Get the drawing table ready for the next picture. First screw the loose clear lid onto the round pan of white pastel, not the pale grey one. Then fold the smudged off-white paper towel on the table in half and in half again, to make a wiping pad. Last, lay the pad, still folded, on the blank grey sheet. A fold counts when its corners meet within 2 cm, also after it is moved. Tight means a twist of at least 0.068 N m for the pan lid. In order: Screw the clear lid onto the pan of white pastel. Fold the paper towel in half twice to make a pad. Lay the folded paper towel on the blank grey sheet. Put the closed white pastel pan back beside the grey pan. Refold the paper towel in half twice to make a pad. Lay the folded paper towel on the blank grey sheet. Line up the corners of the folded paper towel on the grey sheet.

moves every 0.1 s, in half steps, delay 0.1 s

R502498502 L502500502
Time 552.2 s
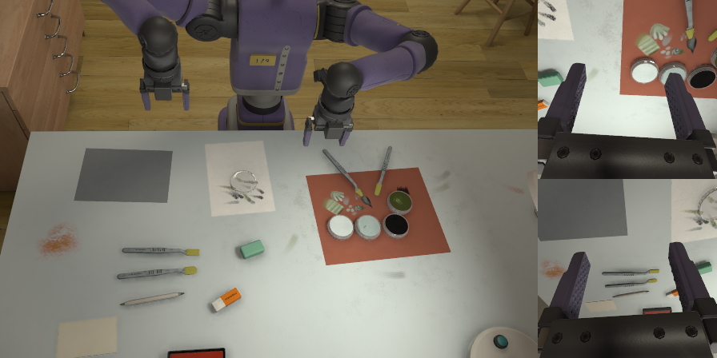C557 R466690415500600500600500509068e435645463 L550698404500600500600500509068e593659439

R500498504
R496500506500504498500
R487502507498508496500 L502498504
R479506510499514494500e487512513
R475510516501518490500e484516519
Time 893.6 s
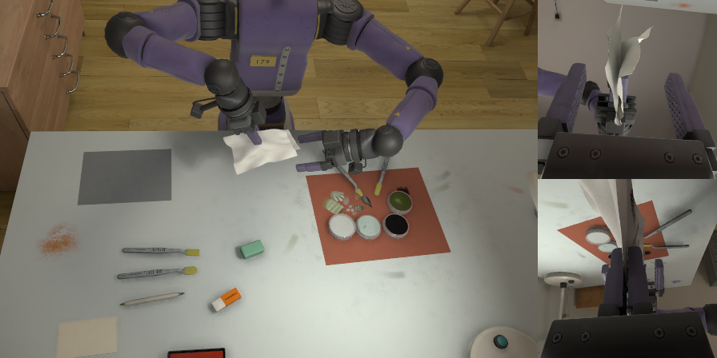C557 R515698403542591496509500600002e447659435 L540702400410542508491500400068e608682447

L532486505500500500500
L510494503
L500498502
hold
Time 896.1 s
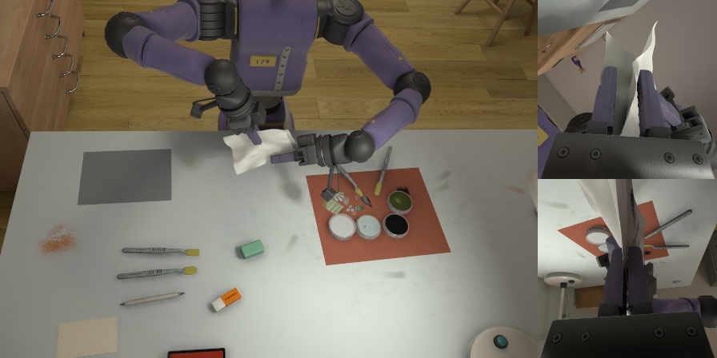C557 R515698403542591496509500600002e447659435 L523709400410542508465438430004e601688441

L500498504508496499500
L502500504514494499500
L501502506542480498500
L503502510573466494500
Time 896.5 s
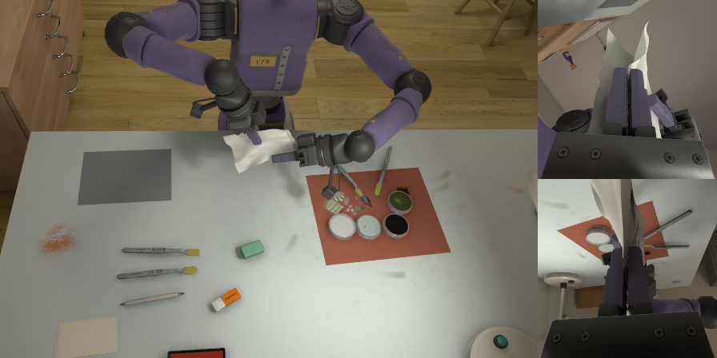C557 R515698403542591496509500600002e447659435 L524709401410542508470452417002e602687441

L503502512587460491500
L501500514589458492500
L501498512589458492500
L501496512589458492500
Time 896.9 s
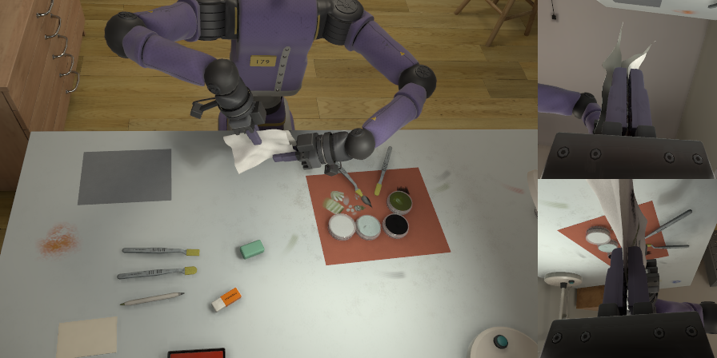C557 R515698403542591496509500600002e447659435 L524710403410542508500518402002e603683442

L499496512589458492500
L497494512589458492500
L497492510591460492500
L497492510585462493500e491470493
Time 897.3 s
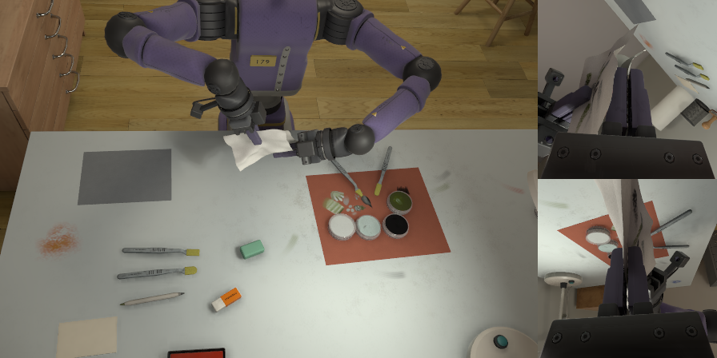C557 R515698403542591496509500600002e447659435 L524709405410542508530575440002e603677442

L497494506561470495500e492470495
L500494504534482497500
L500496504516494499500e493486493
hold
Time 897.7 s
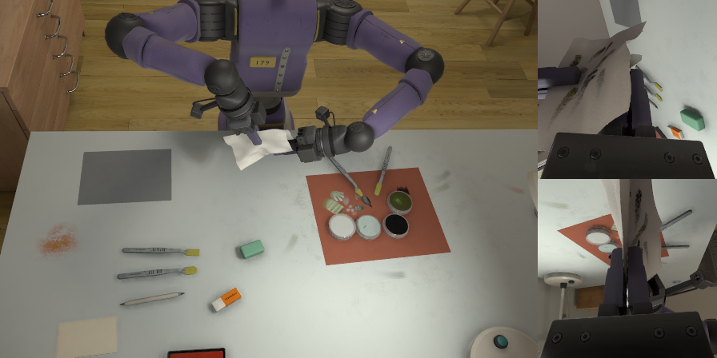C557 R515698403542591496509500600002e447659435 L523708405410542508539588471002e603672442

hold
hold
L502502500462516503500
L504506498423534505500
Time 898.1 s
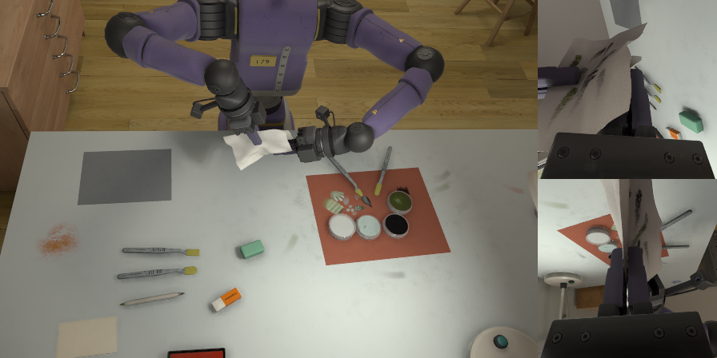C557 R515698403542591496509500600002e447659435 L523708405410542508536584459002e602672442

L504508496411542506500
L503506494415540507510
L500504496435530506507
L502504498455520504510
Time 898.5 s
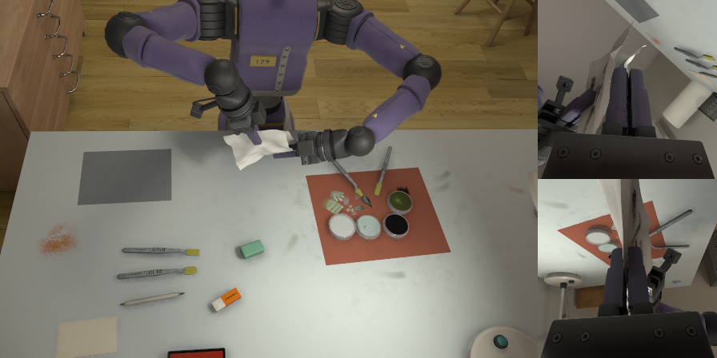C557 R515698403542591496509500600002e447659435 L524710403410542508513545412006e603678442

L506514501462518503500
L514520501462518503515
L534512497464516503500
L553494492468514503526
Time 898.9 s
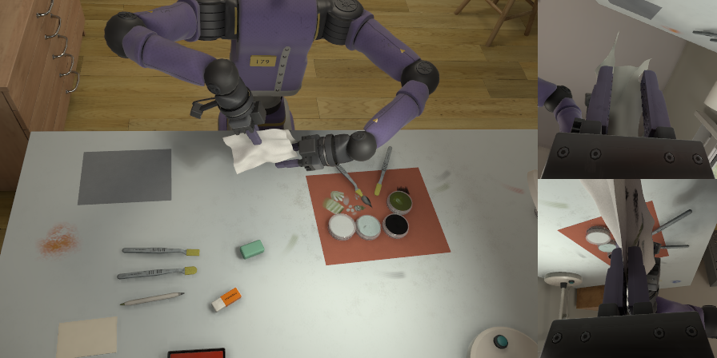C557 R515698403542591496509500600002e447659435 L528713403410542508500517402024e605682443

L563472493472514504500
L565454494476512502530
L555446495486506501500
L538450499
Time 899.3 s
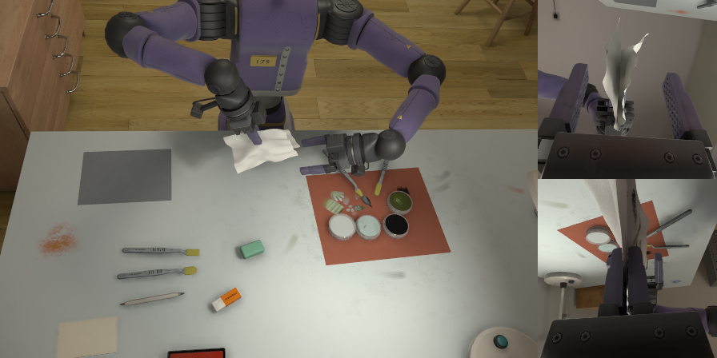C557 R515698403542591496509500600002e447659435 L542704401410542508491500400068e609680448

L520468502
L506488503
hold
hold
hold
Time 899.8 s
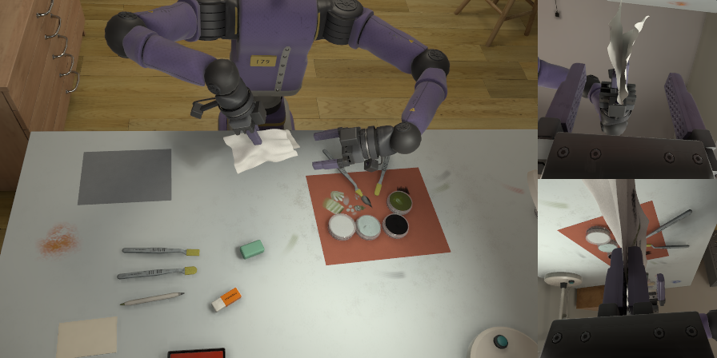C557 R515698403542591496509500600002e447659435 L545701400410542508491500400068e610678449

hold
L498498502
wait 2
L498500504
hold
L494500505500500500492
L467506511
L438516517500500500488
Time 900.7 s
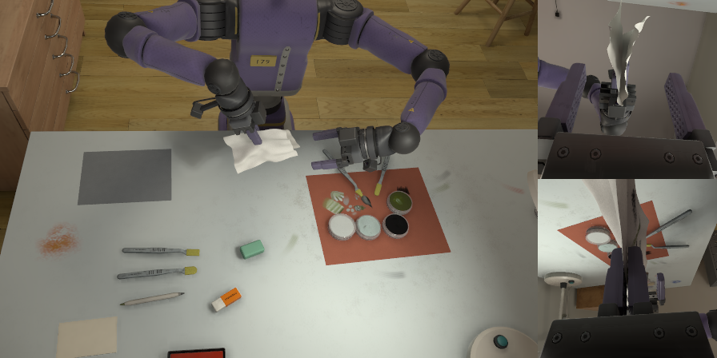C557 R515698403542591496509500600002e447659435 L543701401410542508491500400066e609679448

L422524517
L421526513500500500474
L437522509
L460516503498500500467
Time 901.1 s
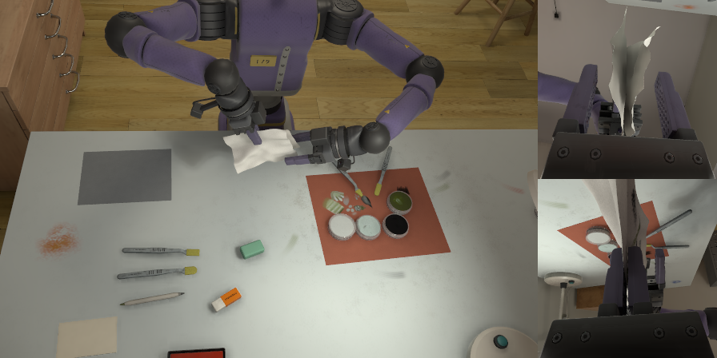C557 R515698403542591496509500600002e447659435 L527706403410542508491500400035e604681443

L480508498
L494502497500500500492
L500500498500500500497
hold
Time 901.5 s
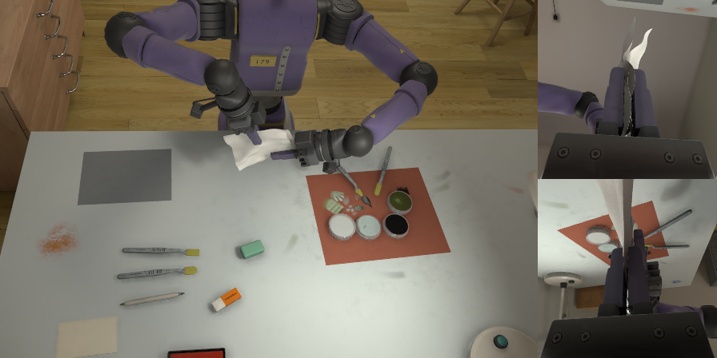C557 R515698403542591496509500600002e447659435 L523708403410542508491500400002e602681441

L500498500500500500504
L500498500496502500500
L498498496472512502500
L497498488447524506500
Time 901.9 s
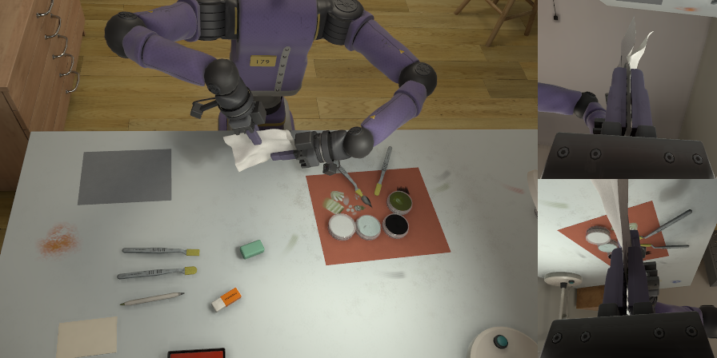C557 R515698403542591496509500600002e447659435 L523708402410542508489495401002e602682441

L497494484437530507500
L497494486435530506500
L495492488435530504500
L495490488433530504500
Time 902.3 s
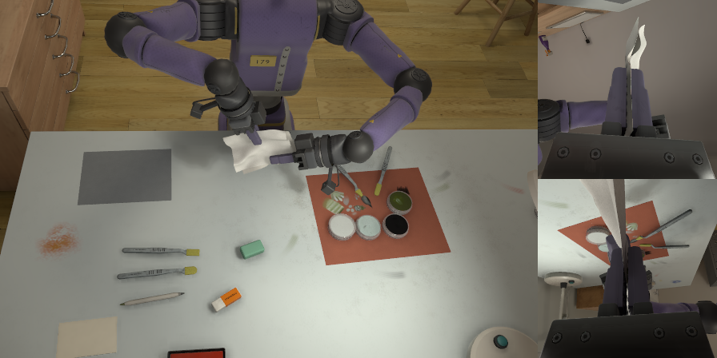C557 R515698403542591496509500600002e447659435 L522707398410542509469450419002e599685439

L495488488435530506500
L493488489435530506500
L493488491435530506500
L493486493435530506500
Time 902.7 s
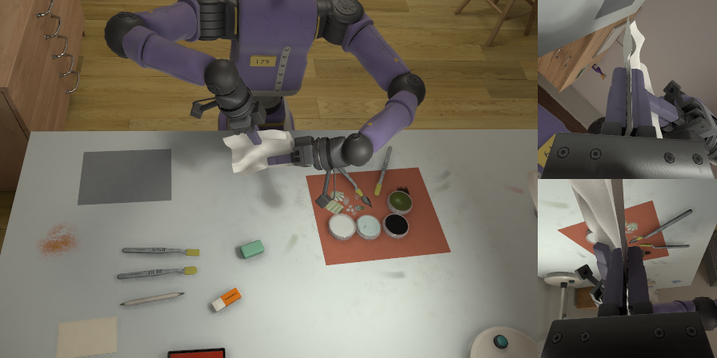C557 R515698403542591496509500600002e447659435 L521705395410543509458418462002e596687437

L494484496435530506500
L494486497443524505500
L500496502490502501500
L505508508540480497500
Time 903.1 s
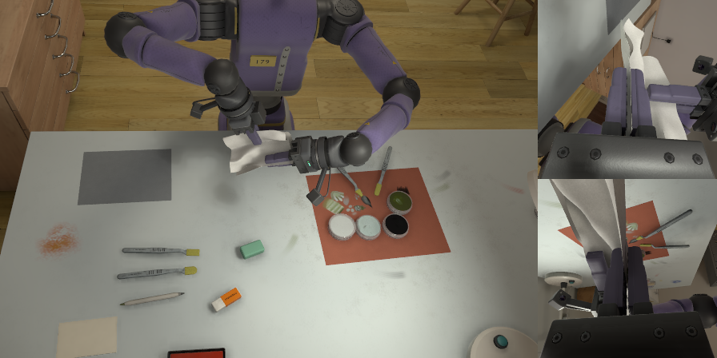C557 R515698403542591496509500600002e447659435 L519702393410542508458409507002e594688436

L507512511563472495500
L507512513567470494500e506488503
L509510515565470494500
L507510515565470494500
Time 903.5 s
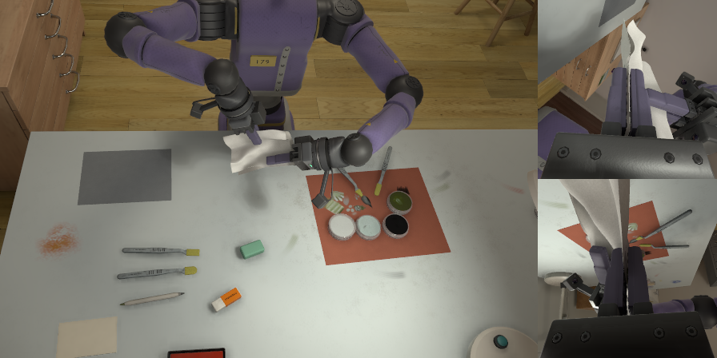C557 R515698403542591496509500600002e447659435 L521705395410542508459420457002e597686437

L507510517565470494500
L506508519565470494500
L504504518565470494500
L504504518561472495500
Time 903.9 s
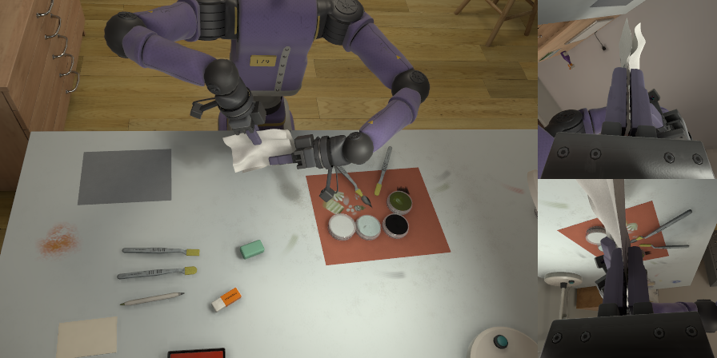C557 R515698403542591496509500600002e447659435 L522708398410542508471454416002e600684439

L503502514536482497500
hold
hold
hold
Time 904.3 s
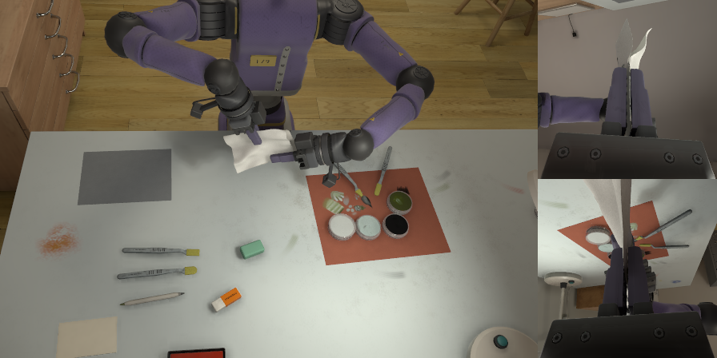C557 R515698403542591496509500600002e447659435 L523708400410542508480475405002e601683440

L500498502506498499512
L506496503514494499538
L526490502520490498500
L548484500522488498540
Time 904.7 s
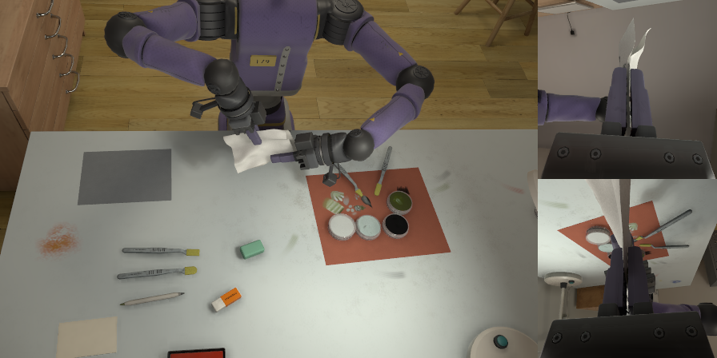C557 R515698403542591496509500600002e447659435 L524708400410542508483482403014e602682441

L562478499524490498539
L570474502522490498533
L568476504514494499500
L557478509
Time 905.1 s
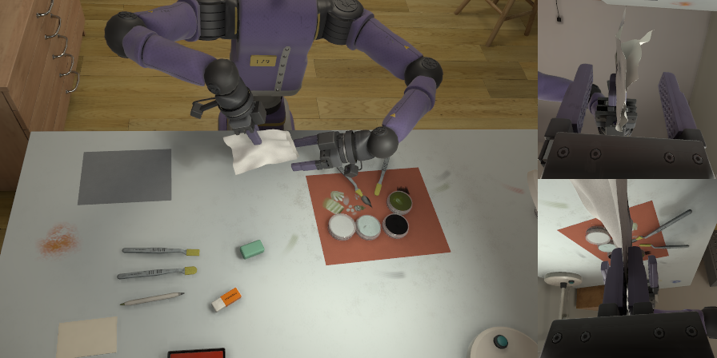C557 R515698403542591496509500600002e447659435 L538703400410542508491499400068e608680447

L534486507
L510494505
hold
hold
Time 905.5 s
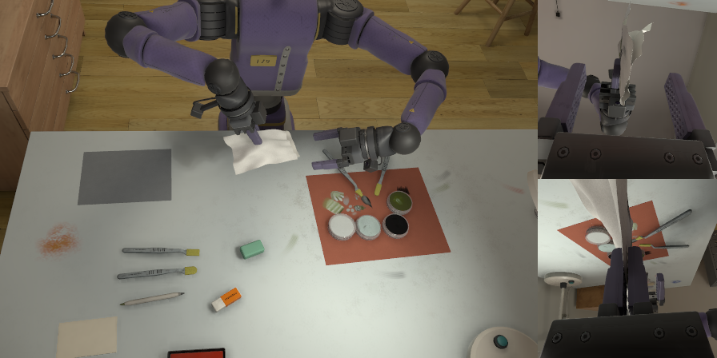C557 R515698403542591496509500600002e447659435 L544701400410542508491500400068e609679449

R500498504482460500500
R500498504464420503500
R500500502457410504500
R500500502455408504500
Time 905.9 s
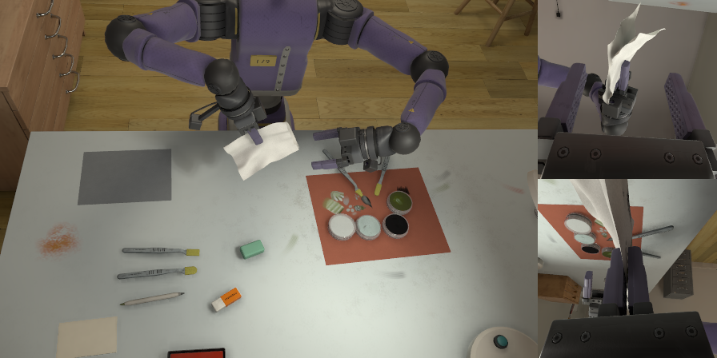C557 R515698403542591496463521590002e447661434 L544701400410542508491500400068e609679449

R500500502455408504500
R498500502457408504500e503510494
R500498504458408502500
R500498504458408502500
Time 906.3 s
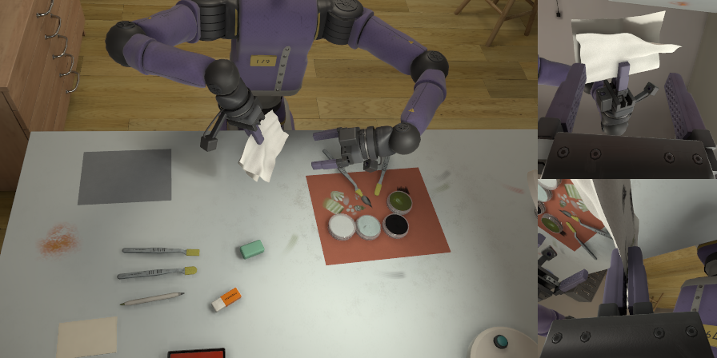C557 R515698403542590496415541534002e446664433 L544701400410542508491500400068e609679449

R500500502455408504500
R500500502455408504500
R500498504457408504500
R498498502457408504500e506504495
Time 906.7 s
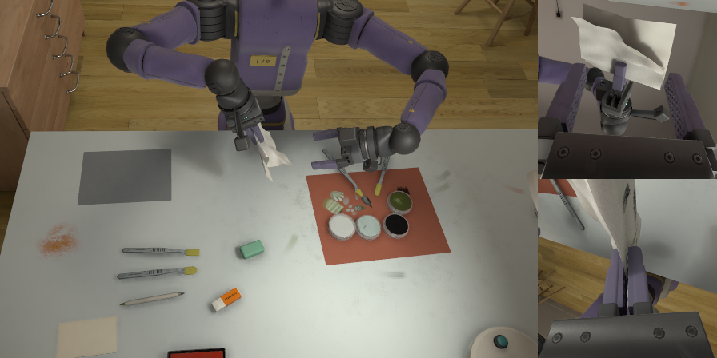C557 R515698403542591496417537457002e447667432 L544701400410542508491500400068e609679449

R500498502457408504500
R500498504455408504500
R500500504458408502500
R498500502462414503500
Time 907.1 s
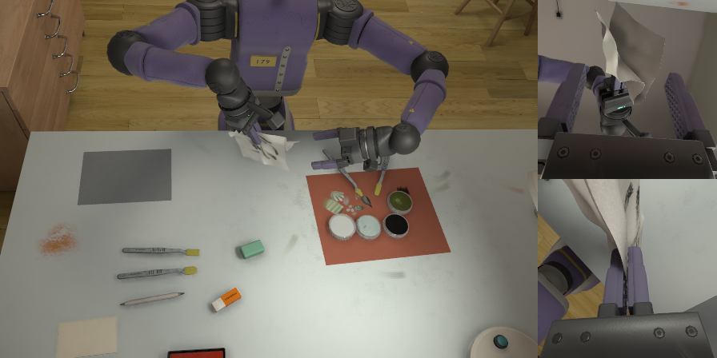C557 R515698403542591496468511406002e447668431 L544701400410542508491500400068e609679449

R498498502476446502500
R500498502490482501500
hold
R500500504500500500500
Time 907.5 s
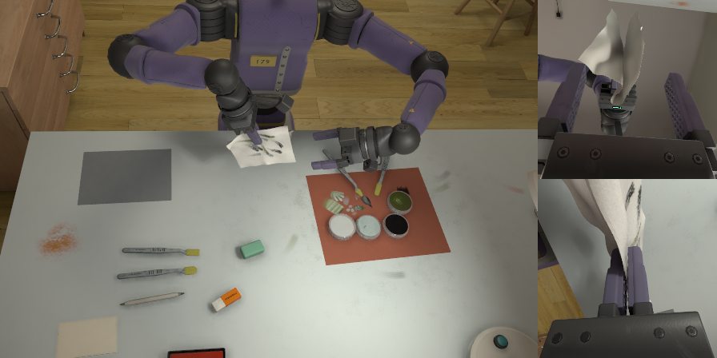C557 R515698403542591496491499400002e447669431 L544701400410542508491500400068e609679449

hold
hold
L489474507
L477450512
L467444513
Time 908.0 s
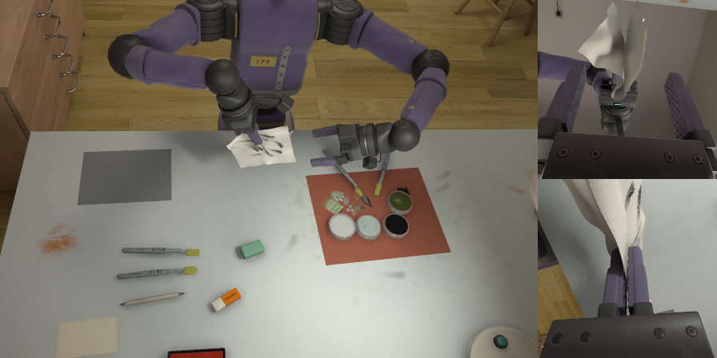C557 R515698403542591496491500400002e447669431 L542695401410542508491500400068e609677449

L461450511
L451476510
L441502509e478492476
L435520508
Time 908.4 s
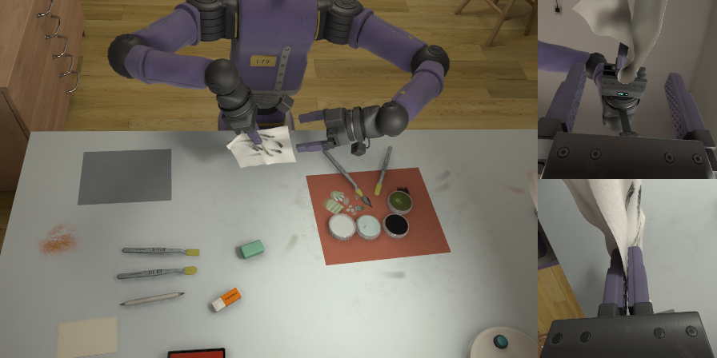C557 R515698403542591496491500400002e447669431 L531690403410542509491500400068e606673445

L435528508500500500492
L443526509
R500498502 L455520506498498500460
L476512502
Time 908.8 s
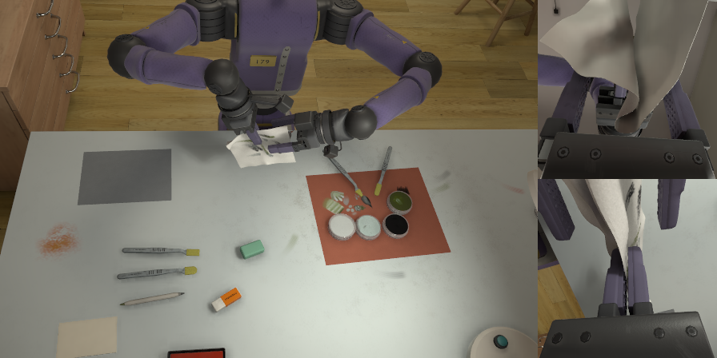C557 R515698403542591496491500400002e447669431 L518695404410542508491500400047e601674440

L492504499500500500461
L498500496
L500500496
L506508499500500500497
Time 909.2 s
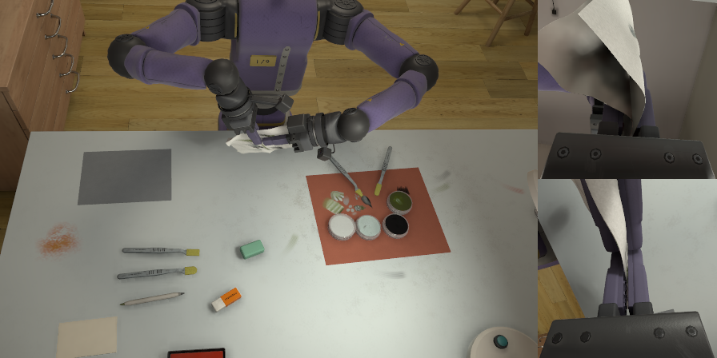C557 R515698403542591496491500400002e447669431 L517696403410542508491500400006e600675439

L510520501
L514528501500500500505
L518532502
L520538500
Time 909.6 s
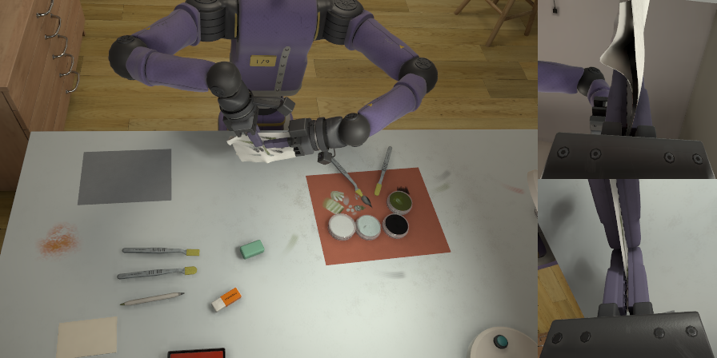C557 R515698403542591496491500400002e447669431 L520701403409542509491500400005e601678440

L514530501
L512528501
L512526501
L508514503
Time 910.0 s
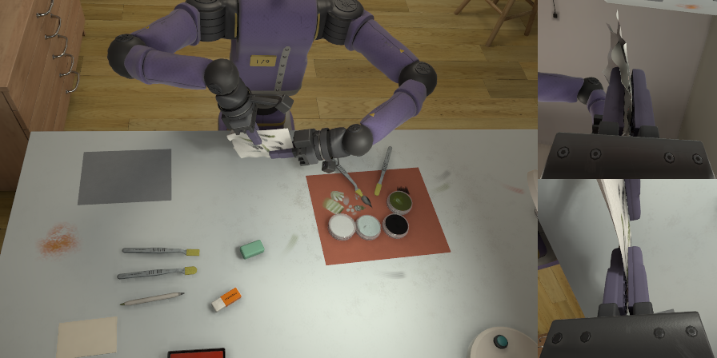C557 R515698403542591496491500400002e447669431 L522708402410542509491500400005e602681441

hold
hold
L500498504498500500497
hold
hold
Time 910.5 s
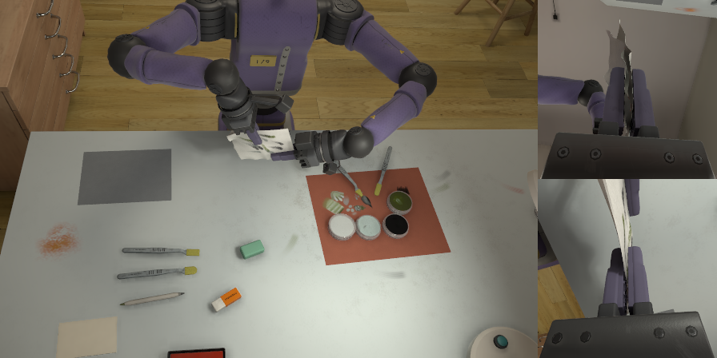C557 R515698403542591496491500400002e447669431 L523708402410542508491500400002e602682441

L500498502500500500504
hold
hold
hold
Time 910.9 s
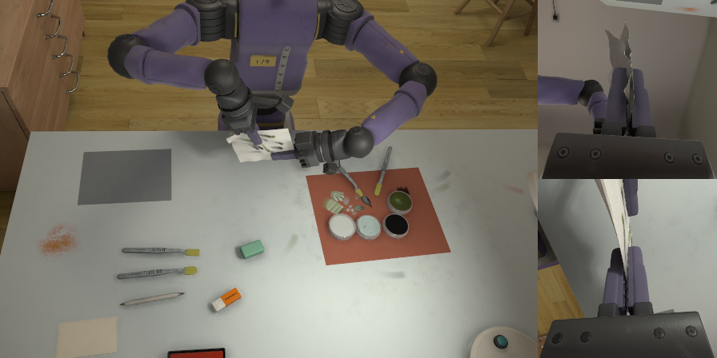C557 R515698403542591496491500400002e447669431 L523708402410542508491500400002e602682441

hold
L498498496478510502500
L497498490455520504500
L497498488448524504500
L497496490448524504500
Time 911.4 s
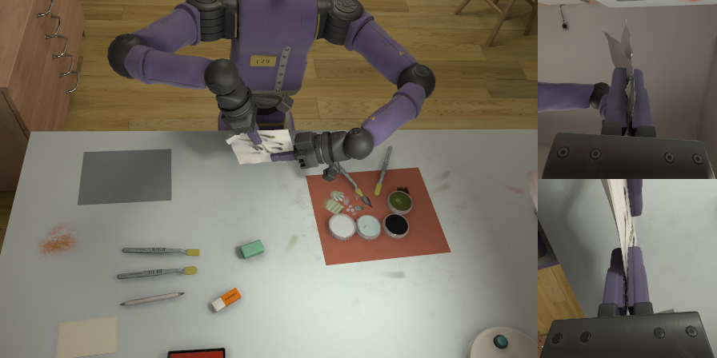C557 R515698403542591496491500400002e447669431 L522708400410542508481478404002e601684440

L497494490447524506500
L497494490447526506500
L495492490448524504500
L495490490446524503500
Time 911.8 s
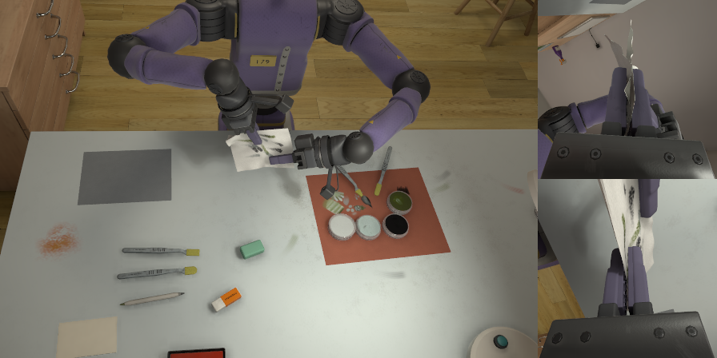C557 R515698403542591496491500400002e447669431 L522707397410542509466442426002e598686438

L495490492447524506500
L496492496455520504500
L502498504498500500500
L505506512542480498500
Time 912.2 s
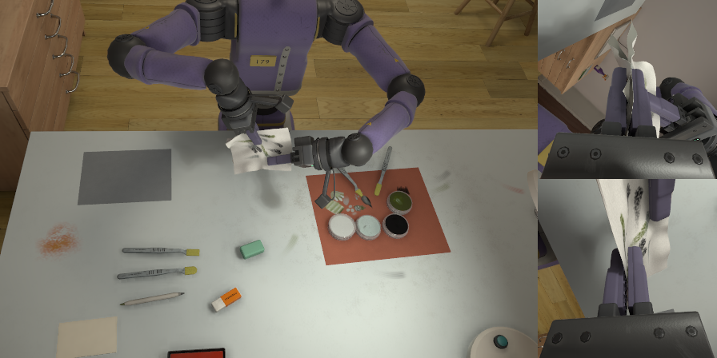C557 R515698403542591496491500400002e447669431 L521705395410543508458421455002e597687438

L507508517563470495500
L504508518565470494500
L504506518565470494500
L504504518565470494500
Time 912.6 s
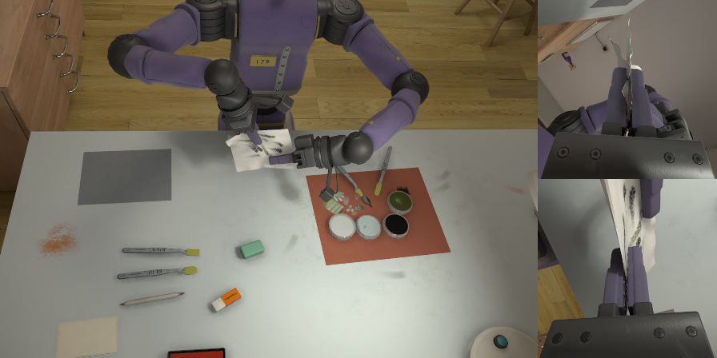C557 R515698403542591496491500400002e447669431 L522708398410542508470453417002e600685439

L504504520565470494500
L504502522565470496500e508480505
L502498522565470496500e506478504
L500496522565470494500
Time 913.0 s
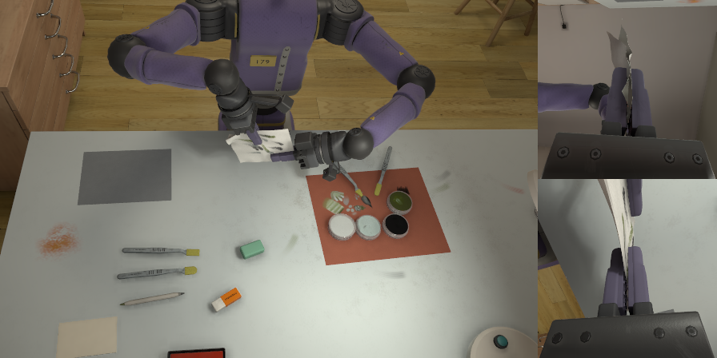C557 R515698403542591496491500400002e447669431 L523708402410542508492501400002e603681441

L500496522565470494500
L500494520565470494500
L498492520565470494500
L496490520565470496500
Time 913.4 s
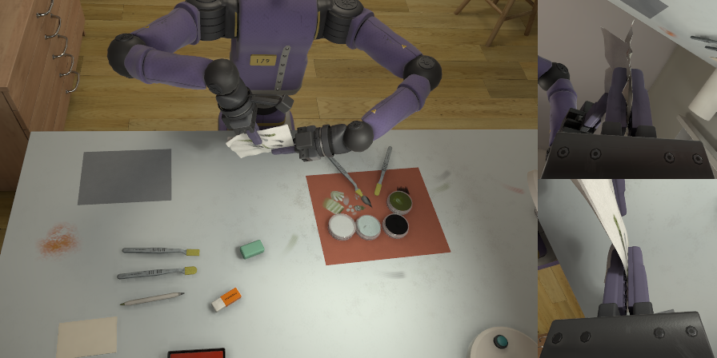C557 R515698403542590496491500400002e447669431 L523707406410542508516549414002e604676443

L496488518565470496500
L497488516565470494500
Re504502498 L495486516565472494500e490464497
L495486516565472496500e484452497
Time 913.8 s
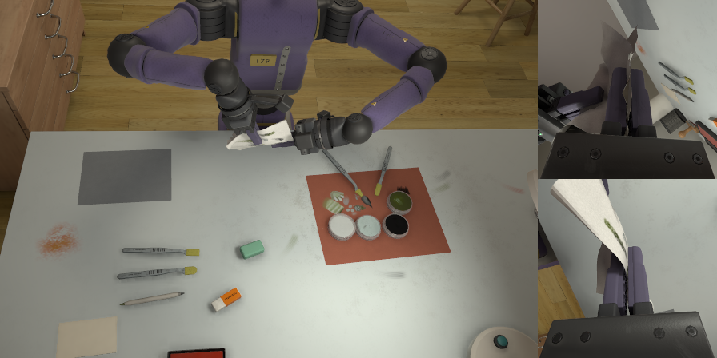C557 R515698403542590496491500400002e447669431 L522705410410542508534582454003e604669444

L493484513563470495500e482450498
L495486510555474495500e474446498
L500496502508496499500e482474494
L504506496459520505500
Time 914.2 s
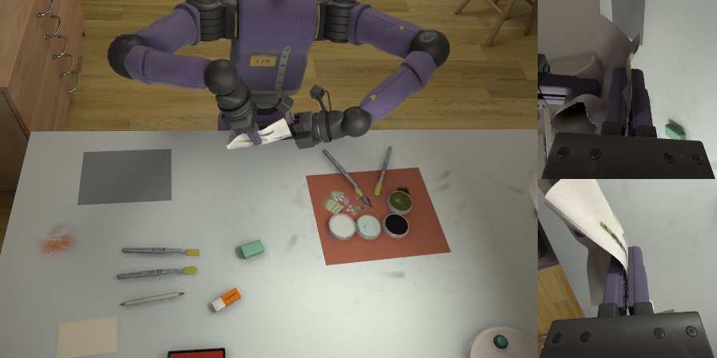C557 R515698403542590496491500400002e447669431 L521703412410542508542591498002e600659444

L506512495439530507500
L507512493435530504500
L505510490435528504500
L503510490435530506500
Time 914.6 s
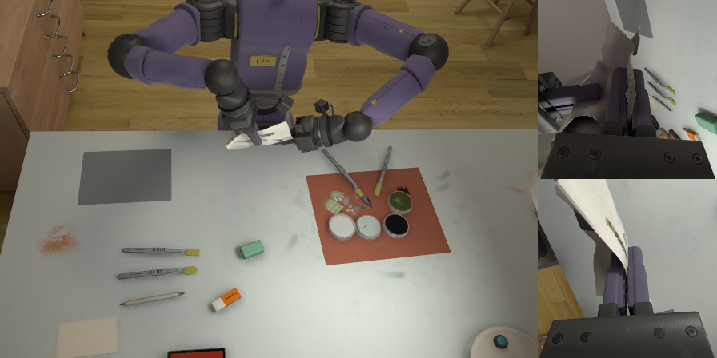C557 R515698403542591496491500400002e447669431 L522705409410542508533580450002e602665443

L503510488435530506500
L503508486435530504500
L503506486435528504500
L501504486439528505512
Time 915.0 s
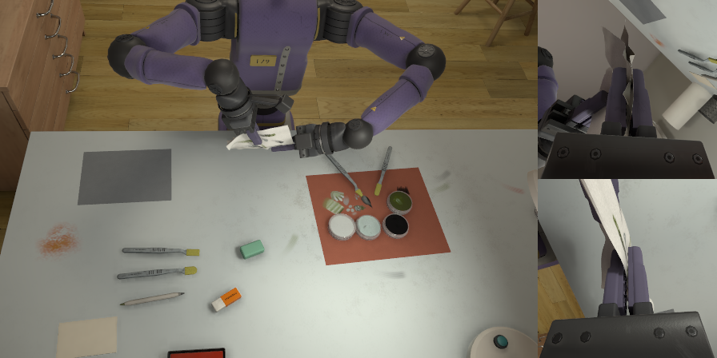C557 R515698403542591496491500400002e447669431 L523708406410543508513545412003e602671442

L501500492457520504500
L504498498474512504538
L526492500468514503500
L548484498462518503540
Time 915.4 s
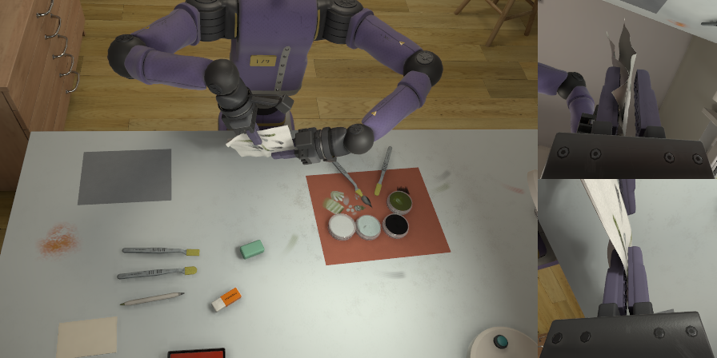C557 R515698403542591496491500400002e447669431 L524708404410542508498516401027e604674443

L563478495474512502500
L569474494492504501520
L567474490
L555476487
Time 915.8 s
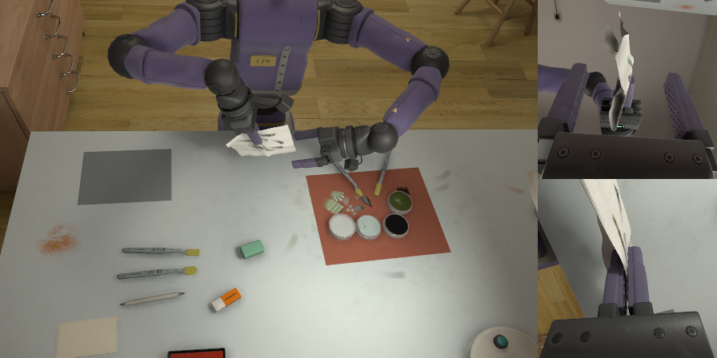C557 R515698403542591496491500400002e447669431 L536704403410542508491499400068e608674447

L531486491
L508494499
hold
hold
